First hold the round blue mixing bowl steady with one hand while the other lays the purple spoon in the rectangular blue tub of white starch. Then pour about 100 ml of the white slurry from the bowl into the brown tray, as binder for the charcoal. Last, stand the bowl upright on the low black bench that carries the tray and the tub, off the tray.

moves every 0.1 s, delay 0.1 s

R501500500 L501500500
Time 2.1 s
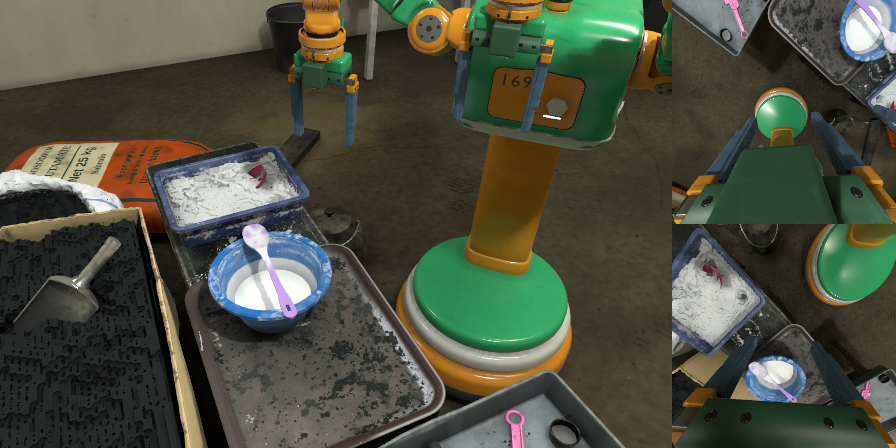C539 R494618453500600500593500463080e501551503 L552591418501600500407501538080e601542413

hold
hold
L501500501
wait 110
R499500497500498501489 L496504499501499503489
R496500492500496501478 L490508498501498506478
R493501486500493501500 L483514496502497510500
R490502481500490501489 L477519494503496514489
R487502476500487502500 L472522493504495516500
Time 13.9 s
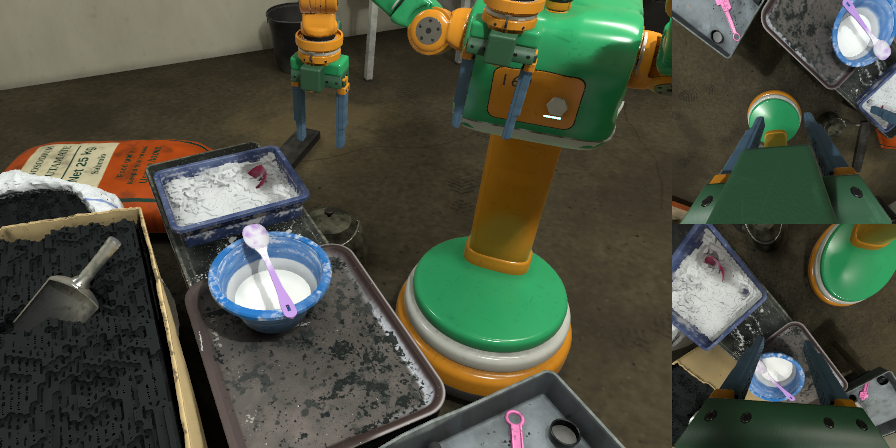C539 R492618449499600500595501470048e497552498 L546596417490599502407490535048e603545409

R486502474499486503489 L471522493504495517489
R485502473499485503500 L470522493504495518500
R485501472499485503500 L470522492504495518500
R485501472499485503500 L470522492504495518500
R485502472498485503500 L470521492504495518500e502515489
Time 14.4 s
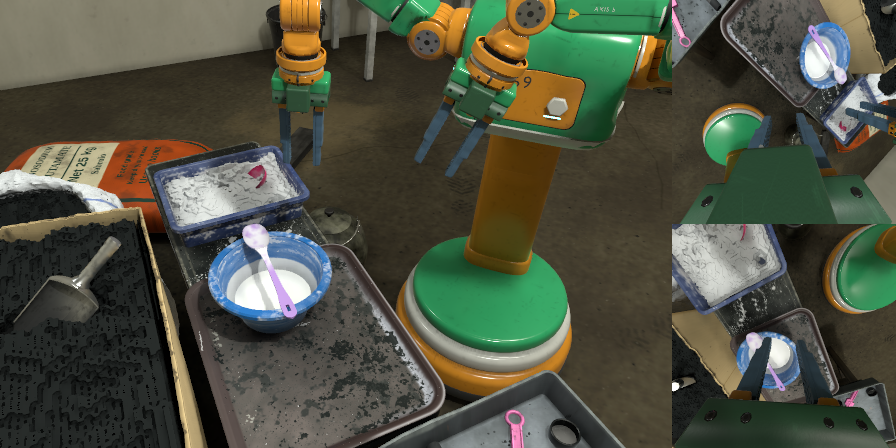C539 R484619435496600501600504495036e494551483 L530609413461592507411461524036e604553401

R485502472498485503500 L470521492504495519500
R485501473499485503500 L471520492504495518500
R485501472499485503500 L470521492504495518500
R486502472499485503500 L471520492504494518500
R486501474498486503500 L473519492503495517500
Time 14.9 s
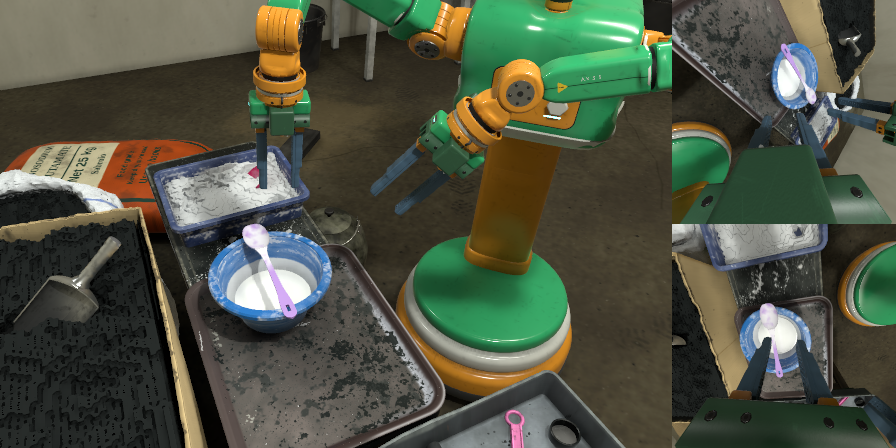C539 R476620420493600499597507522036e494553468 L514620408434575508427433513036e602563397

R488500477498488503500 L475517493503496516500
R491500483499491502500 L482513496503497512500
R495500488499494502500 L488509497502498509500
R498500494499497502500 L494504497501498505500
L499501499e499507499
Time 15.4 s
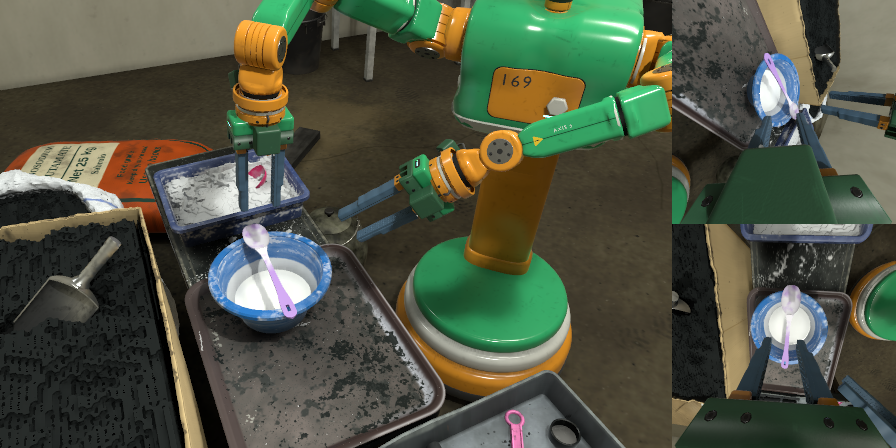C539 R471621411491600497592510538036e495555460 L503628405419558507442418505036e598573396

Le499499501
R501499501
hold
hold
hold
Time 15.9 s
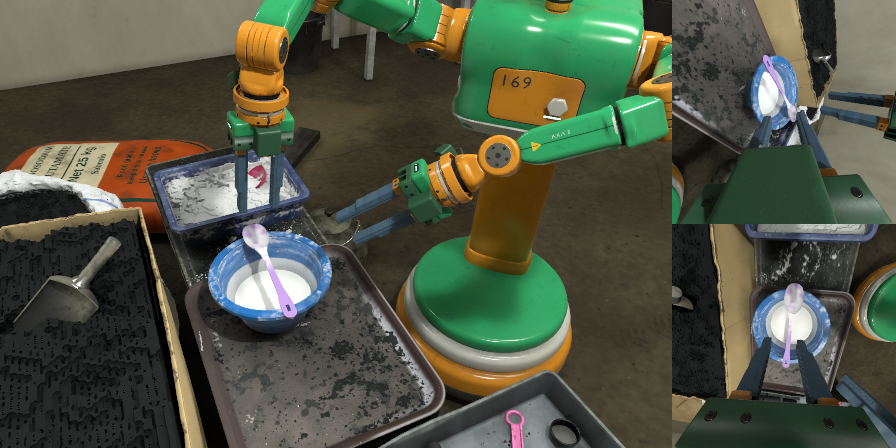C539 R471621411490599496592511538036e495555460 L503628405418557507443418504036e598573396

R501499501 L502500501
hold
L502500502
R501499501
hold
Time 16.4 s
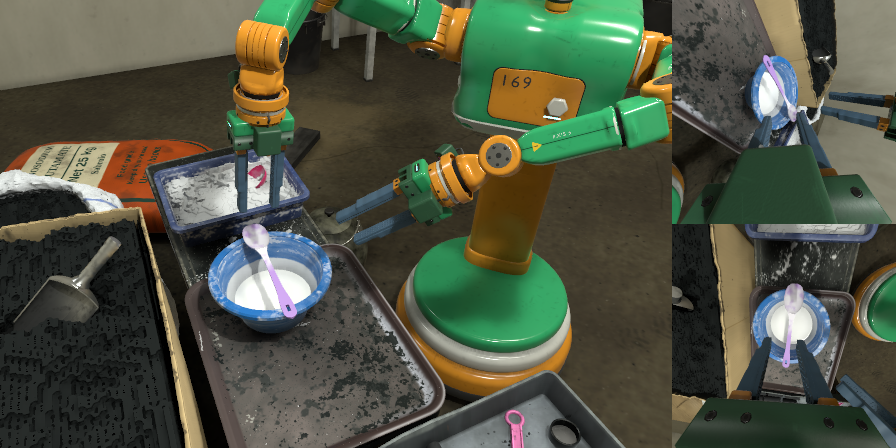C539 R471621411490599496592511538036e495555461 L503628405418557507443418504036e599573396

hold
hold
hold
hold
hold
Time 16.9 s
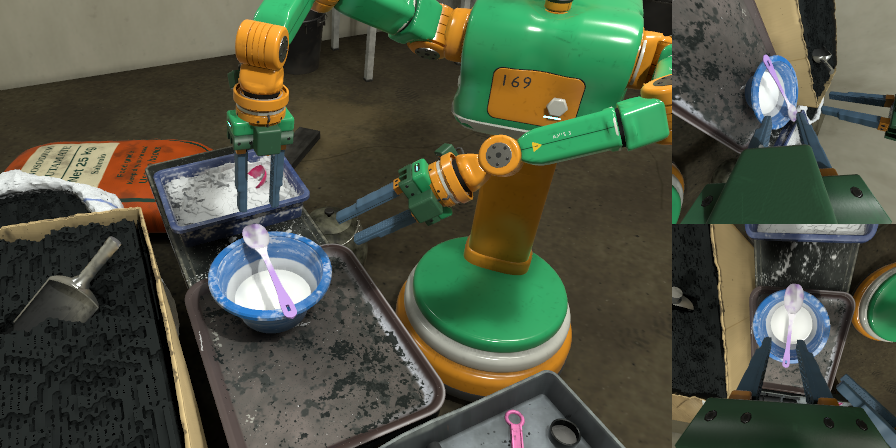C539 R471621411490599496592511538036e495555461 L503628405418557507443418504036e599573396

hold
hold
hold
hold
hold
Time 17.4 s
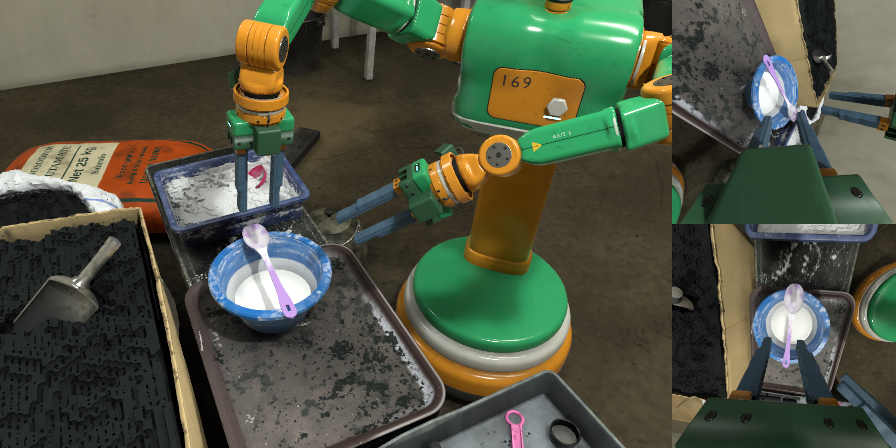C539 R471621411490599496592511538036e495555461 L503628405418557507443418504036e599573396

hold
hold
hold
hold
hold
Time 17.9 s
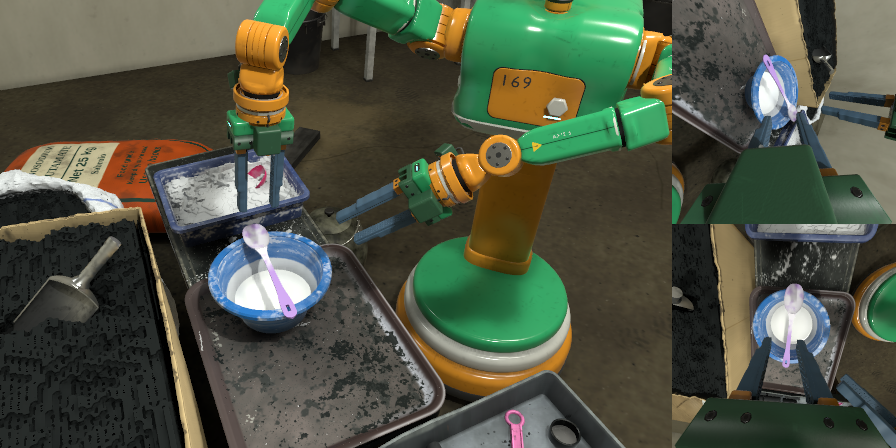C539 R471621411490599496592511538036e495555461 L503628405418557507443418504036e599573396

hold
hold
hold
hold
hold
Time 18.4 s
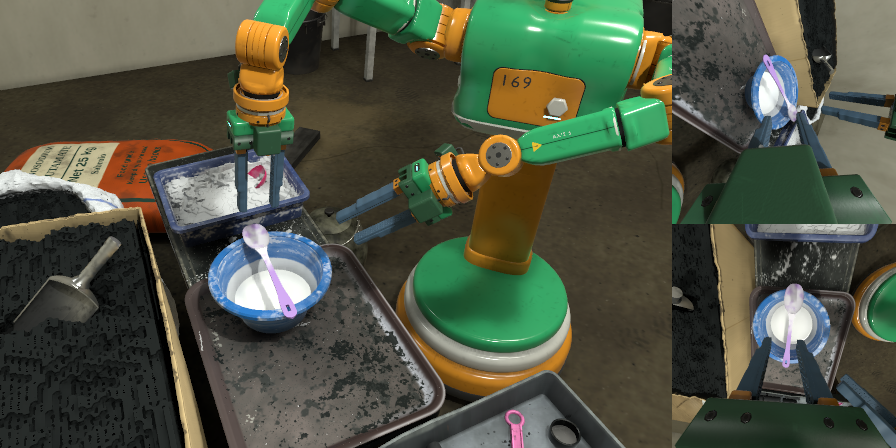C539 R471621411490599496592511538036e495555461 L503628405418557507443418504036e599573396

hold
hold
hold
hold
hold
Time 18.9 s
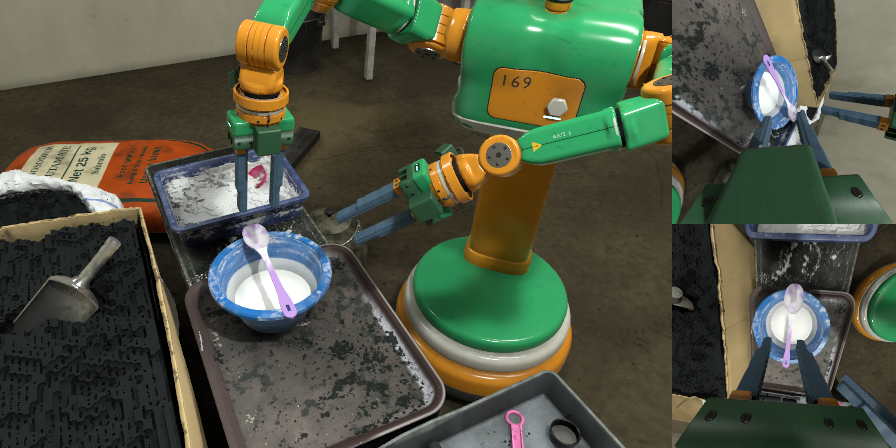C539 R471621411490599496592511538036e495555461 L503628405418557507443418504036e599573396

hold
R501502501 L501502501
R501509501e501508498 L501509501e499509500
R501517500e501517498 L502517501e500518500
R502523500e500523499 L502524501e500524500
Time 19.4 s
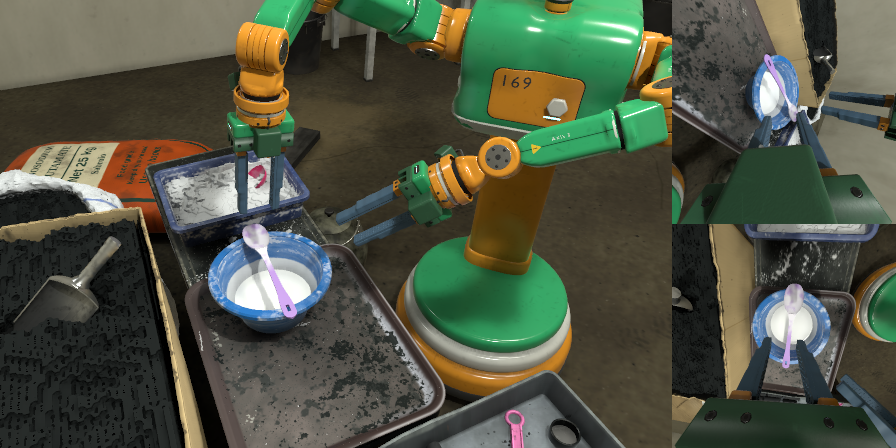C539 R471624411490599496592511538036e495559460 L503631405418557507443418504036e599578396

R501524501e499523499 L501524501e499525500
R501522501e500522499 L501522501e499523500
R501518501e500521499 L501518501e499519501
R501513501e501519499 L501514501e499513502
R501506500
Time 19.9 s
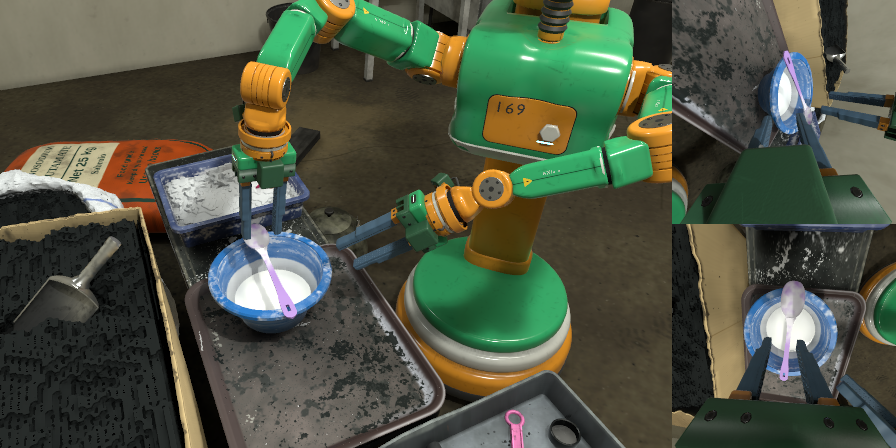C539 R471635411490599496592511538036e495570461 L503643405418557507443418504036e599589396

hold
hold
R501500501
hold
hold
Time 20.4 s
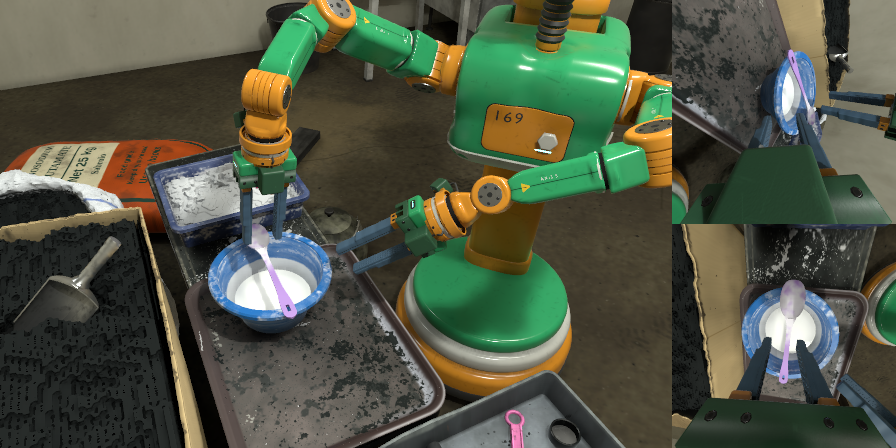C539 R471636411490599496592511538036e495570460 L503643405418557507443418504036e598589396

hold
hold
hold
hold
hold
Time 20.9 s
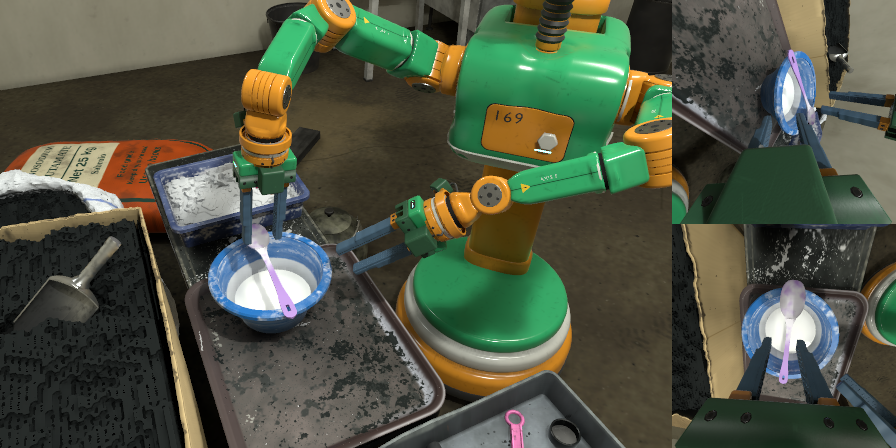C539 R471636411490599496592511538036e495570460 L503643405418557507443418504036e598589396

hold
hold
hold
hold
hold
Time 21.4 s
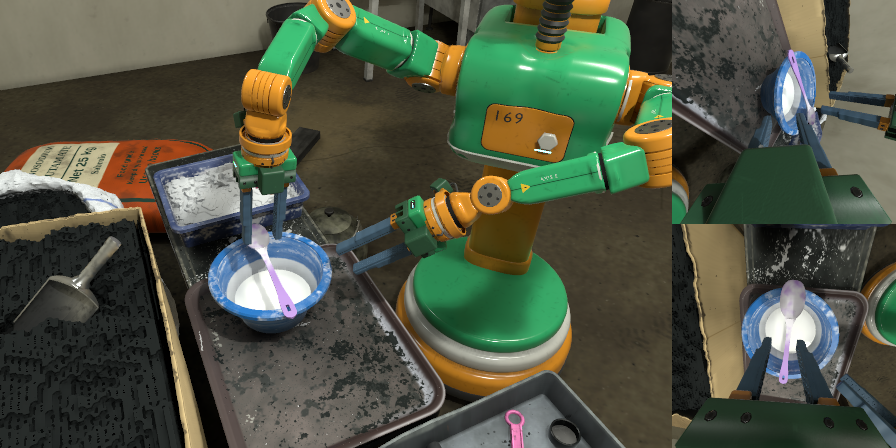C539 R471636411490599496592511538036e495570460 L503643405418557507443418504036e598589396

hold
hold
hold
hold
hold
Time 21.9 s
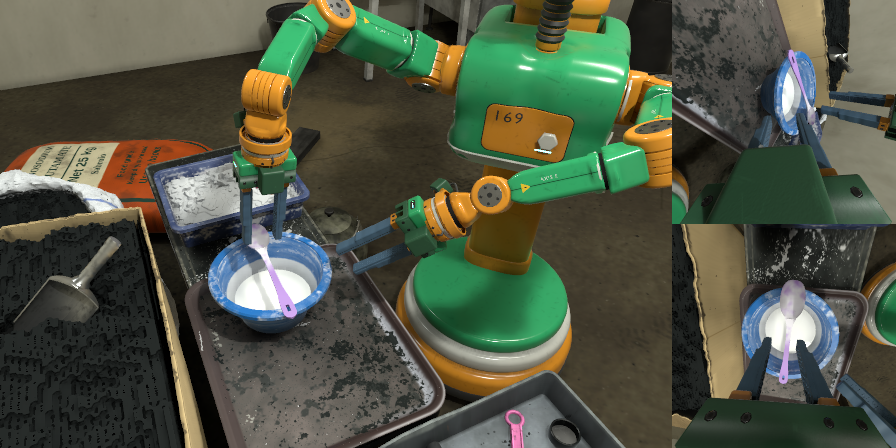C539 R471636411490599496592511538036e495570460 L503643405418557507443418504036e598589396

hold
hold
hold
hold
hold
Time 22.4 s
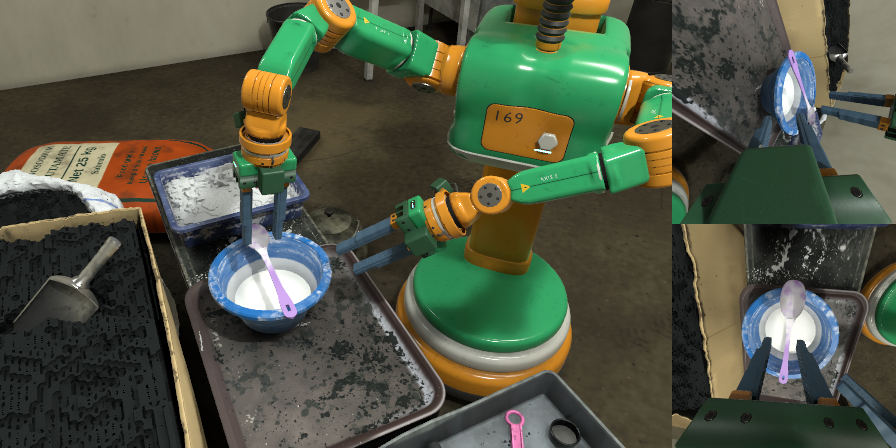C539 R471636411490599496592511538036e495570460 L503643405418557507443418504036e598589396

hold
hold
hold
hold
hold
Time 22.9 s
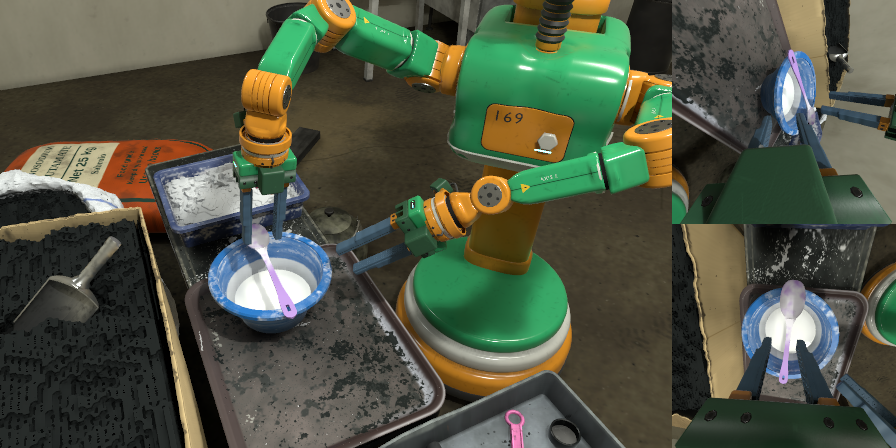C539 R471636411490599496592511538036e495570460 L503643405418557507443418504036e598589396

hold
hold
hold
hold
hold
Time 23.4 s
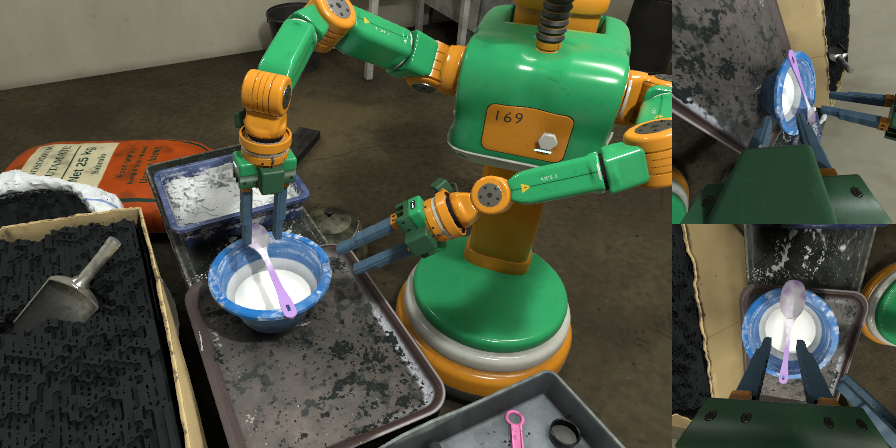C539 R471636411490599496592511538036e495570460 L503643405418557507443418504036e598589396

hold
hold
hold
hold
hold
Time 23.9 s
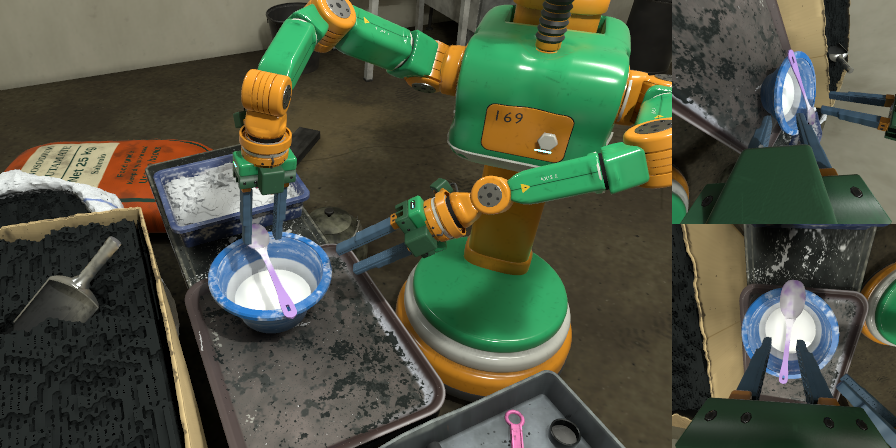C539 R471636411490599496592511538036e495570460 L503643405418557507443418504036e598589396

hold
hold
hold
hold
hold
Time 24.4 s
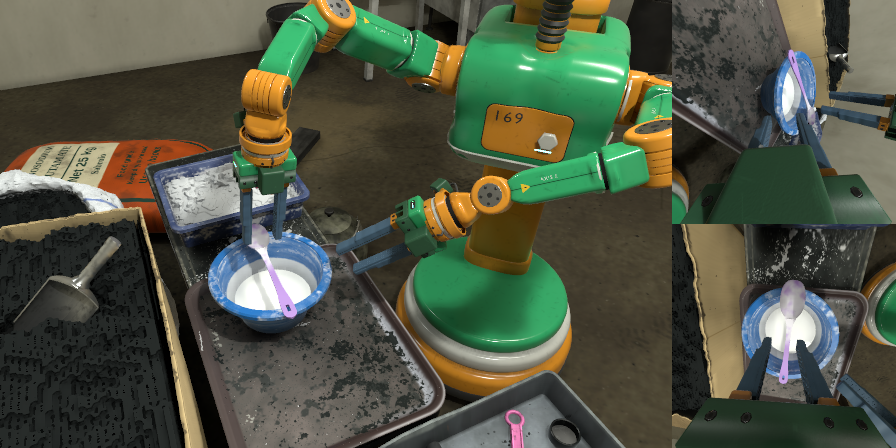C539 R471636411490599496592511538036e495570460 L503643405418557507443418504036e598589396

hold
hold
hold
hold
hold
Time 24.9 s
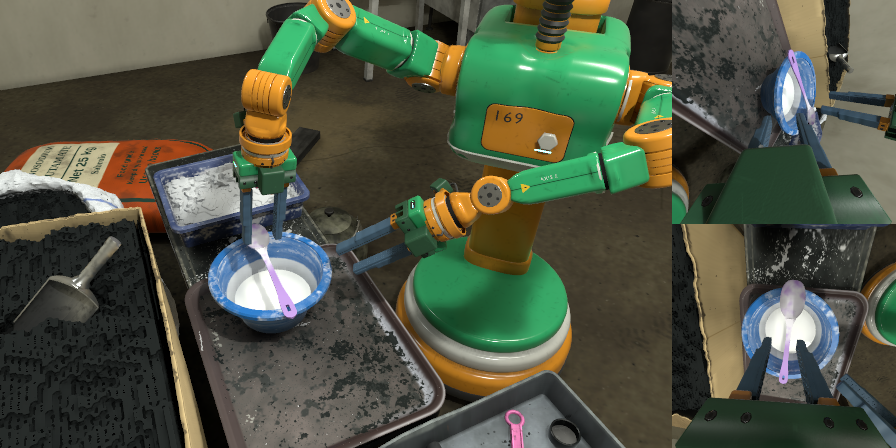C539 R471636411490599496592511538036e495570460 L503643405418557507443418504036e598589396

hold
hold
hold
hold
hold
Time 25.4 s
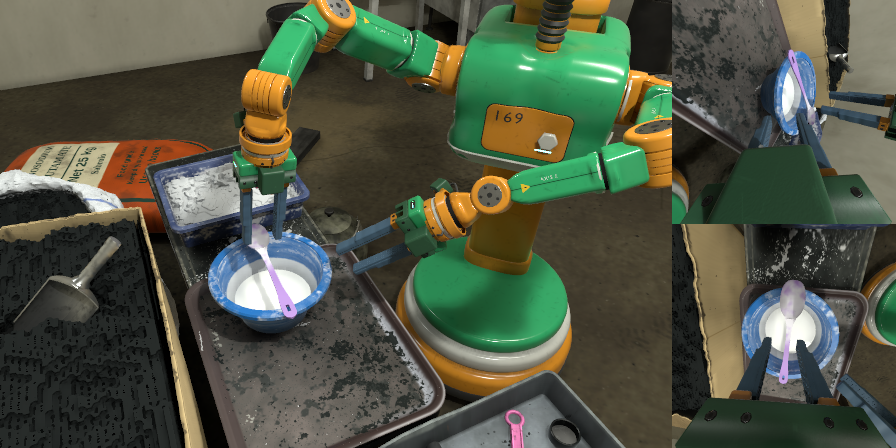C539 R471636411490599496592511538036e495570460 L503643405418557507443418504036e598589396

hold
hold
hold
hold
hold
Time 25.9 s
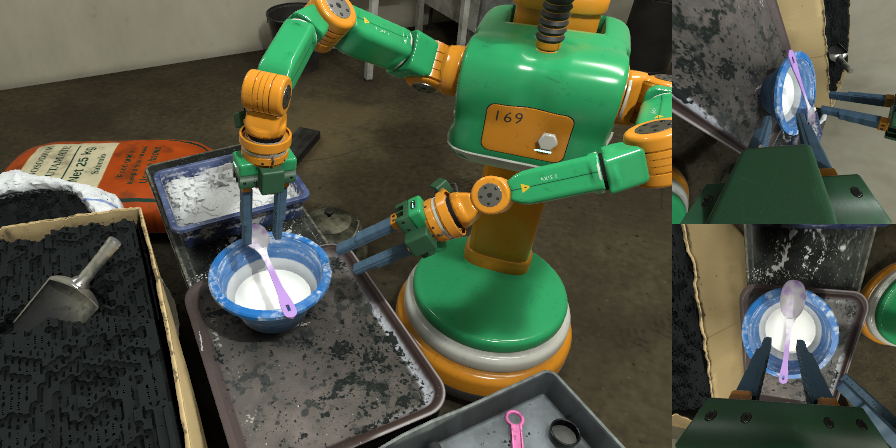C539 R471636411490599496592511538036e495570460 L503643405418557507443418504036e598589396

hold
hold
hold
hold
hold
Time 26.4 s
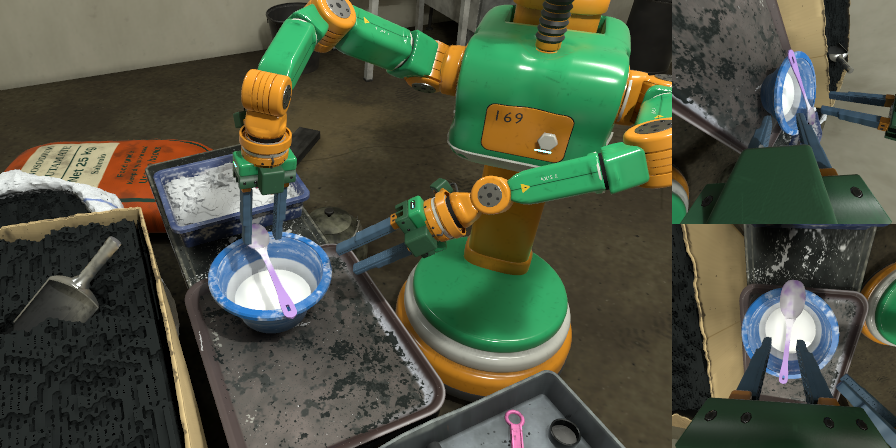C539 R471636411490599496592511538036e495570460 L503643405418557507443418504036e598589396

hold
hold
hold
hold
hold
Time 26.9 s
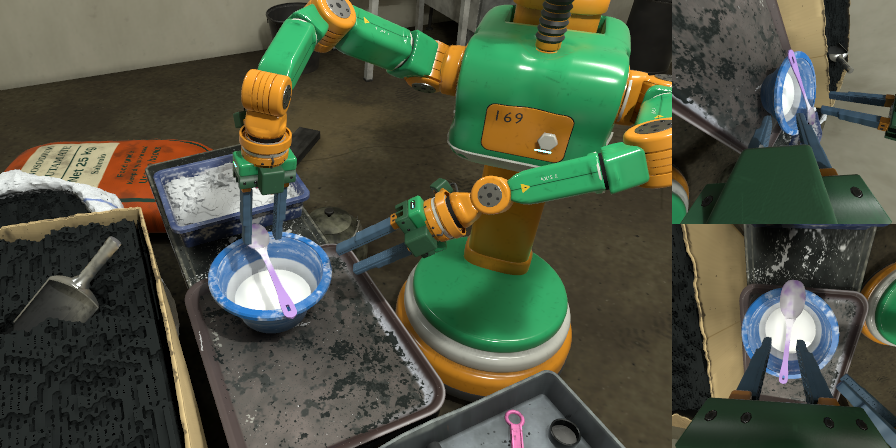C539 R471636411490599496592511538036e495570460 L503643405418557507443418504036e598589396

hold
hold
hold
hold
hold
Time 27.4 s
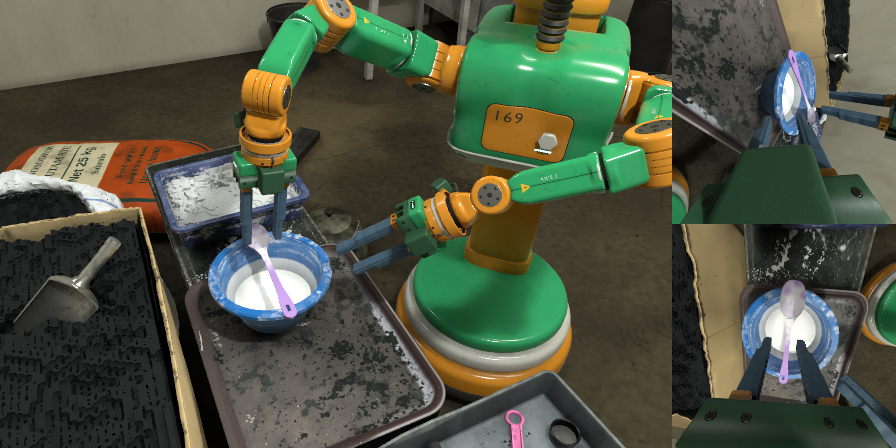C539 R471636411490599496592511538036e495570460 L503643405418557507443418504036e598589396

hold
hold
hold
hold
hold
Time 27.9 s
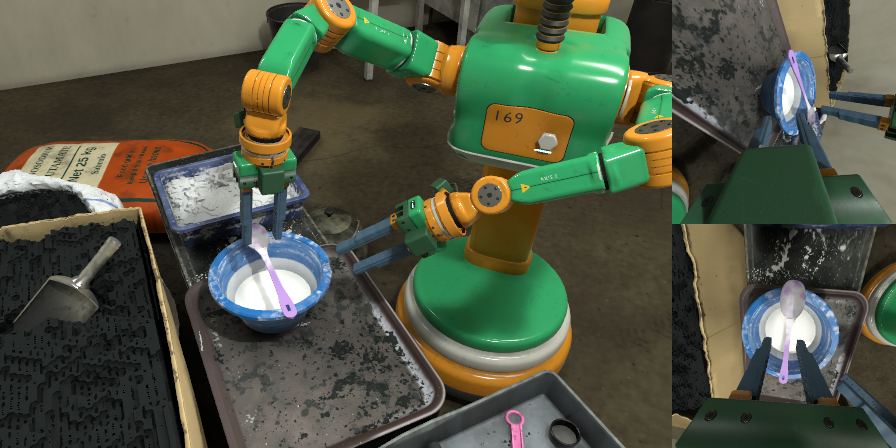C539 R471636411490599496592511538036e495570460 L503643405418557507443418504036e598589396

hold
hold
hold
hold
hold
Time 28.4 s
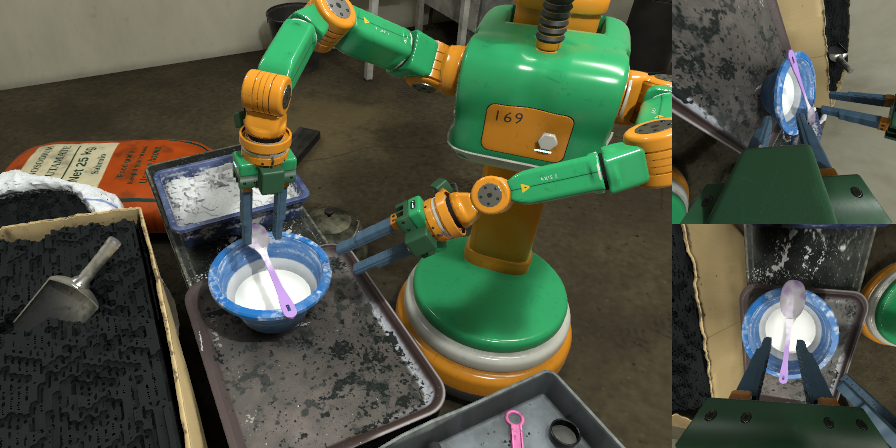C539 R471636411490599496592511538036e495570460 L503643405418557507443418504036e598589396

hold
hold
hold
hold
R502502501500500500494 L498505500
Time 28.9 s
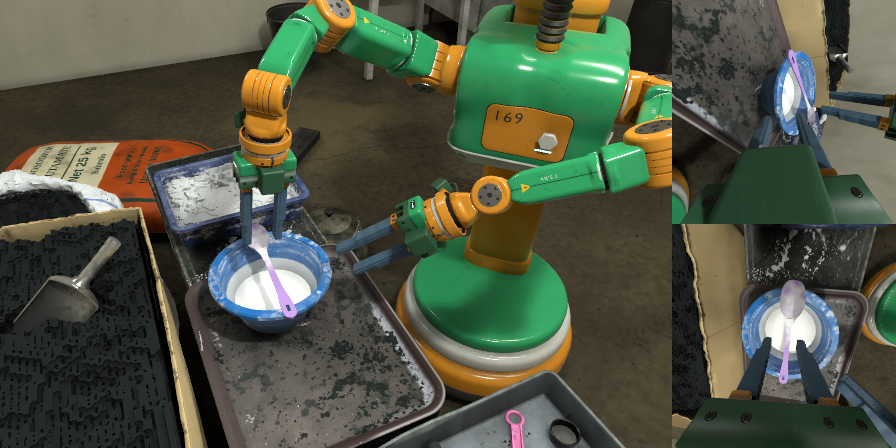C539 R471636411490599496592511538036e495570460 L503643405418557507443418504036e598589396

R503506500 L493510499499500500500
R503510500 L486516499
R504513500 L482518500e475509516
R504517500e500503499 L482514500e481514513
R504519500e498507497 L486509500499499500464e490520507
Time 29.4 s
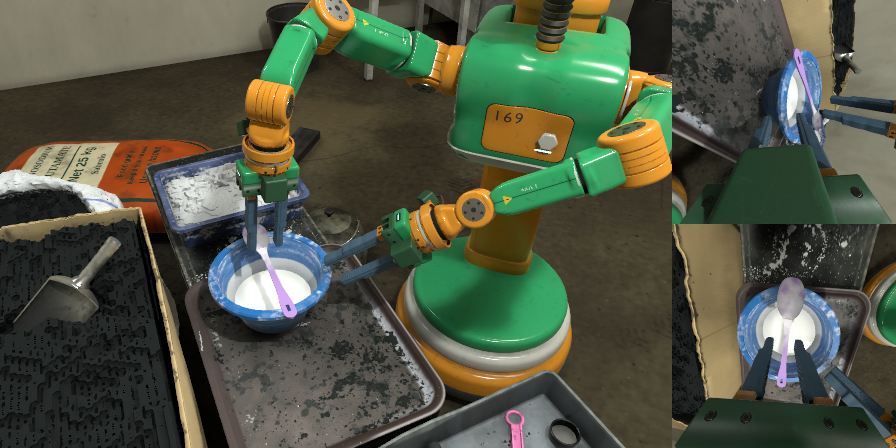C539 R472641411490599496592510538030e495572460 L496651405419558507443418505036e590593401

R503517499 L493505500e496516503
R501515500 Le499506502
R500510500
R500508500
hold
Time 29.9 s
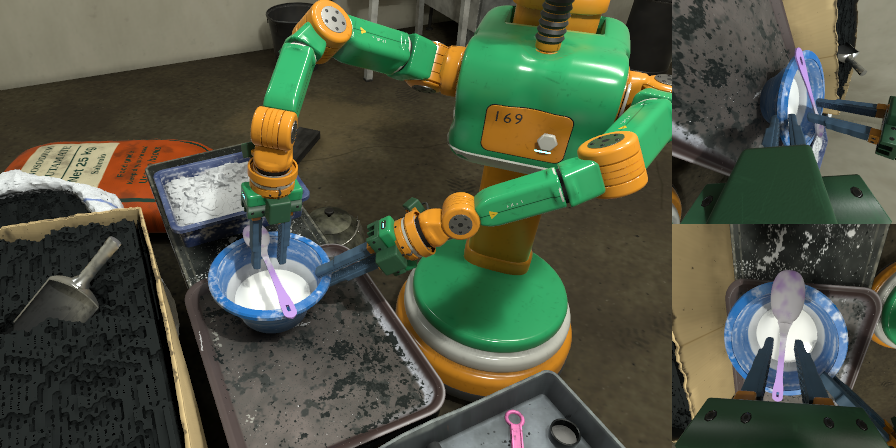C539 R473649410490599496592510538030e494575458 L493653405418558506443418505012e589597402

hold
hold
R501500501500500500470
hold
hold
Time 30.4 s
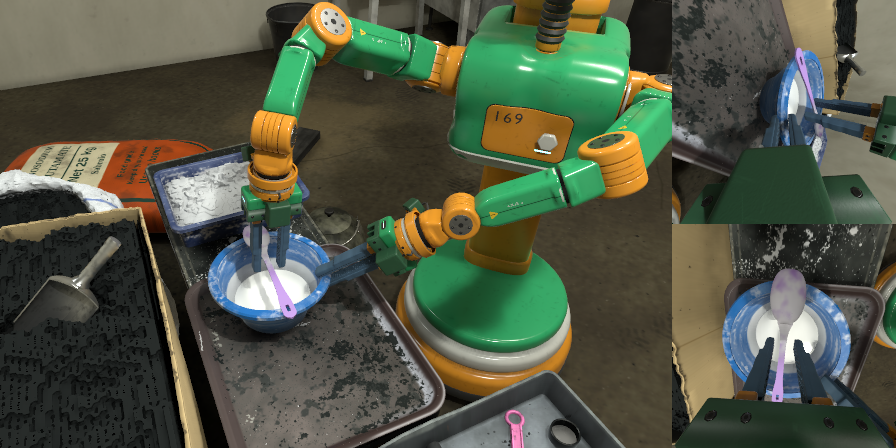C539 R473650410490599496592510538010e494575458 L493652405418557506443418505012e589597402

hold
hold
hold
hold
hold
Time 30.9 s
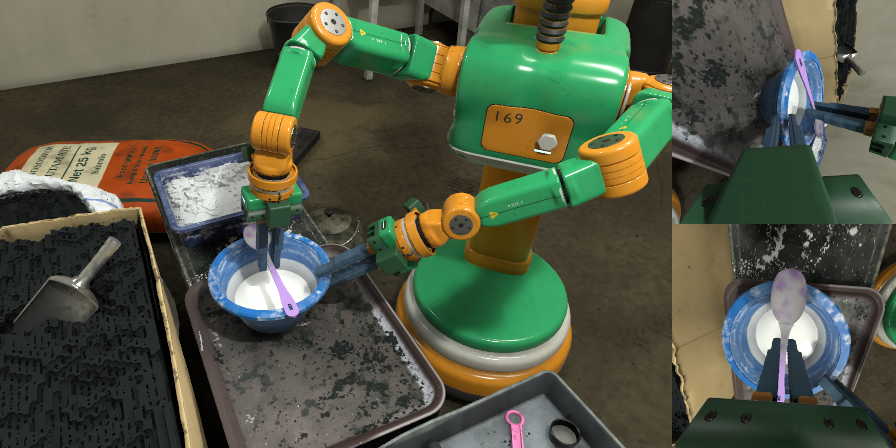C539 R473650410490599496592510538010e494575458 L493652405418557506443418505012e589597402

hold
R501498500
R501490500
R501482502499499500500
R499474508500495500500
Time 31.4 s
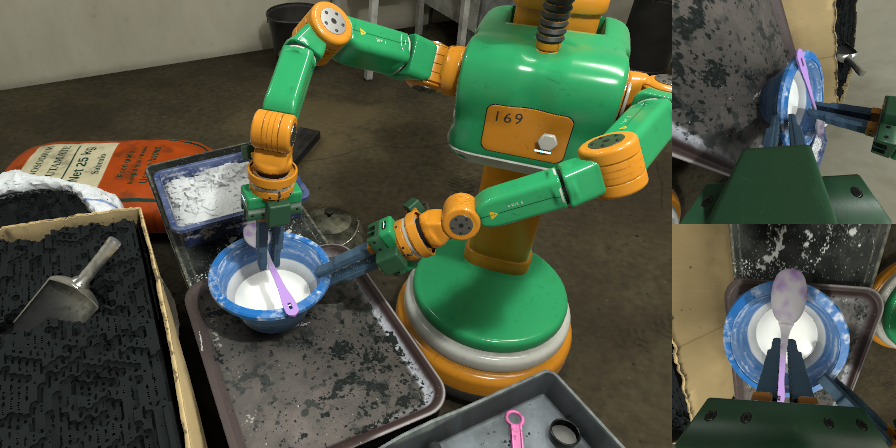C539 R473648410490599496592510538010e494574460 L493652405418557506443418505012e589597402

R496470515500491500500
R492480522501487500500
R489494528501484500500
R488500530501482500500
R489501530502482500500
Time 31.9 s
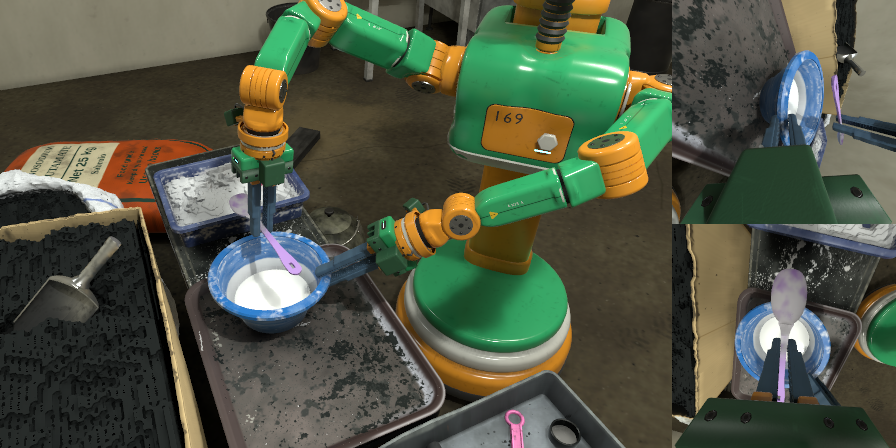C539 R469638420492599493581511557010e491573474 L493652405418557506443418505012e589597402

R489501531502482500500
R489501530501482500500
R489501531501482501500
R489501530502482501500
R488501530502482500500
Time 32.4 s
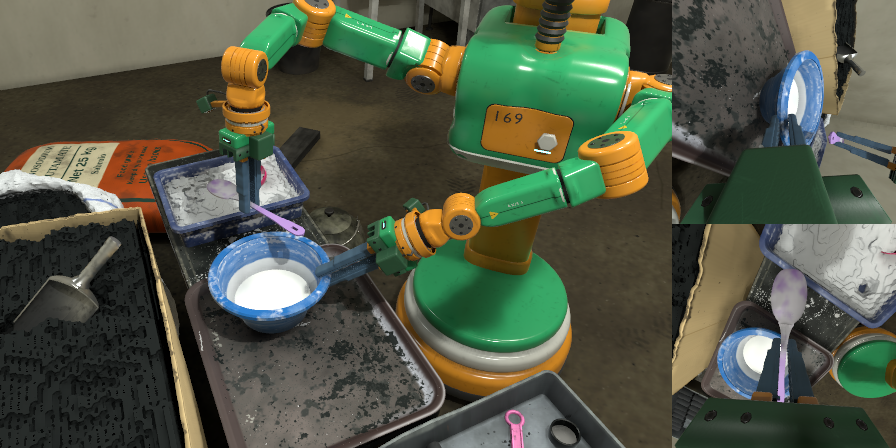C539 R462639435494599490558512581010e488581488 L493652405418557506443418505012e589597402

R489501531502482500500
R489501532501482500500
R489502531501482501500
R490502530502481501500
R491502530503481500500
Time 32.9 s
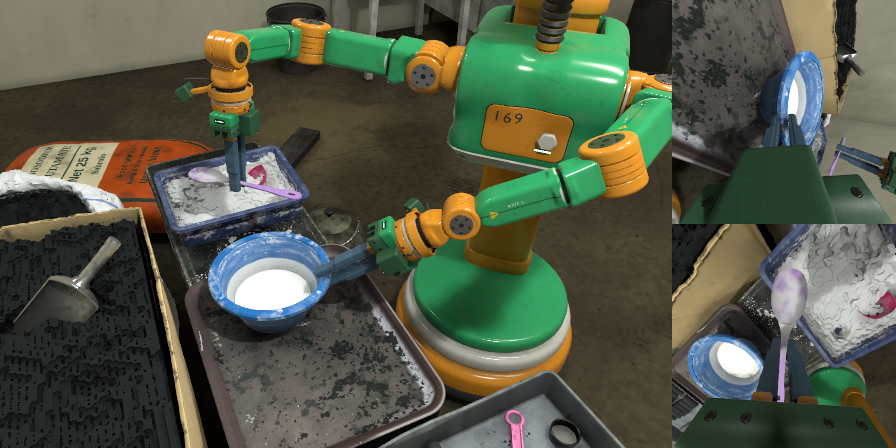C539 R455639450497599487528513595010e487598495 L493652405418557506443418505012e589597402

R491502532503482500500
R490502532502482501500e503508505
R490503532502482501500e501501505
R490507530502482500500e501498505
R491521524502485501500e502505506
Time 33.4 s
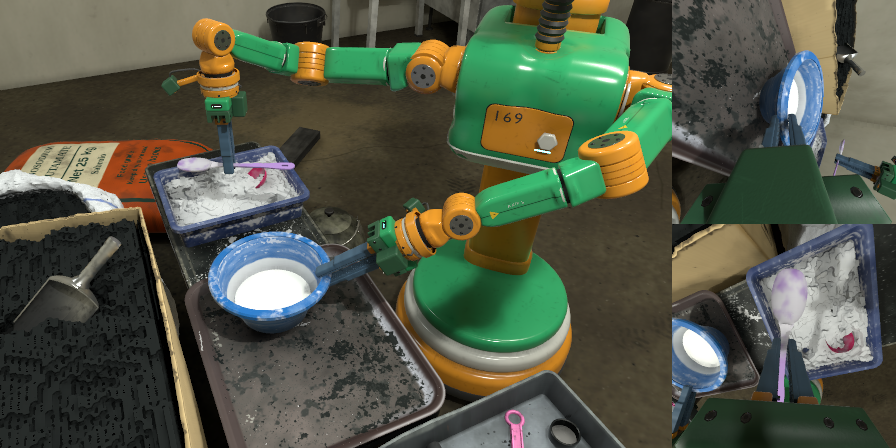C539 R449640466501599488495512599010e488603496 L493652405418557506443418505012e589597402

R493533519502489501500e504511507
R497532512501494501500e504512507
R499524505
R500512502
hold
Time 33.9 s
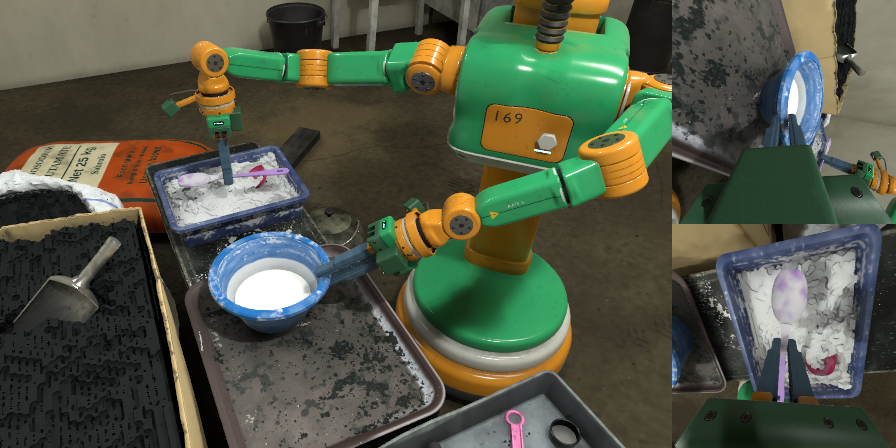C539 R446654472503599490481511598010e490608499 L493652405418557506443418505012e589597402

hold
hold
hold
hold
hold
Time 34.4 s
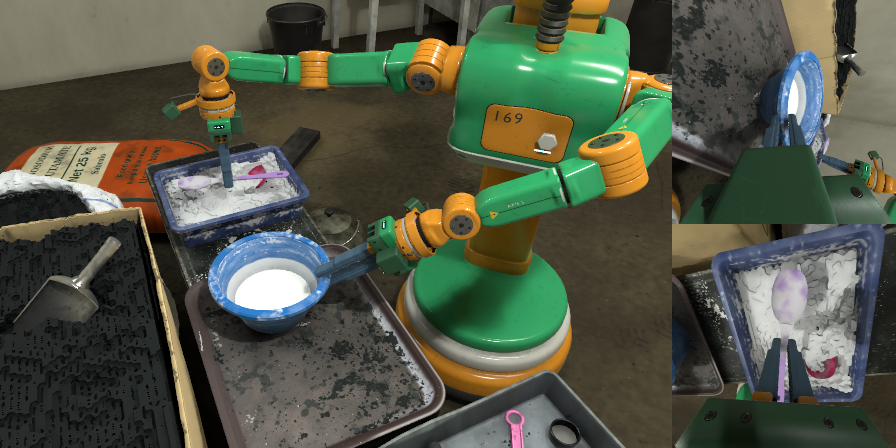C539 R446654472502599490482511598010e490608499 L493652405418557506443418505012e589597402

hold
hold
hold
hold
hold
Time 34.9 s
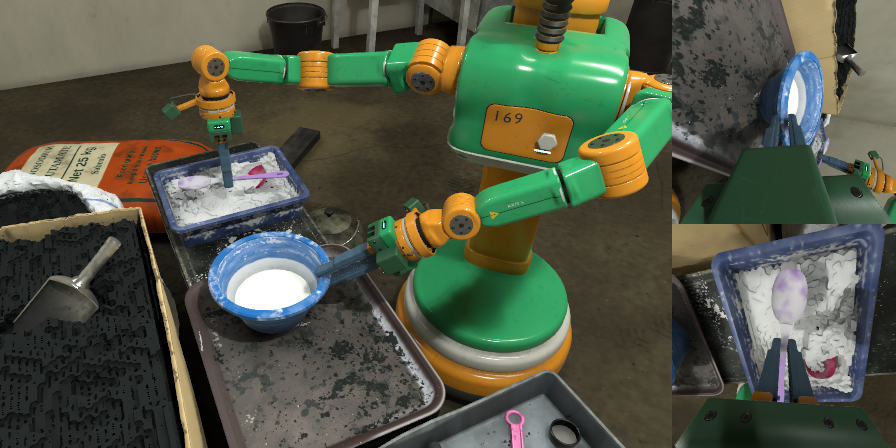C539 R446654472502599490482511598010e490608499 L493652405418557506443418505012e589597402

hold
hold
hold
hold
hold
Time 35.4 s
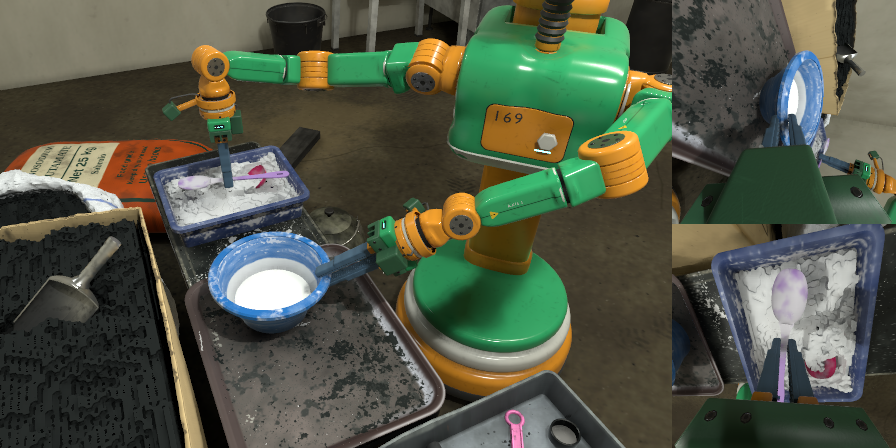C539 R446654472502599490482511598010e490608499 L493652405418557506443418505012e589597402

hold
hold
hold
hold
hold
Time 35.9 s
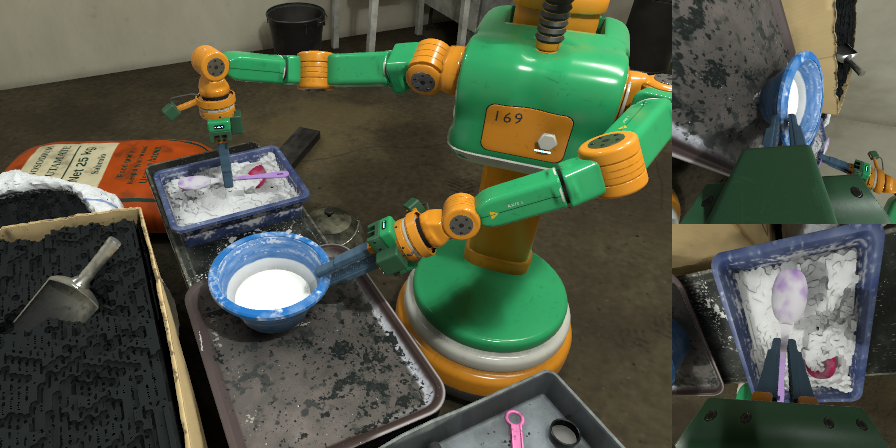C539 R446654472502599490482511598010e490608499 L493652405418557506443418505012e589597402

hold
hold
hold
hold
hold
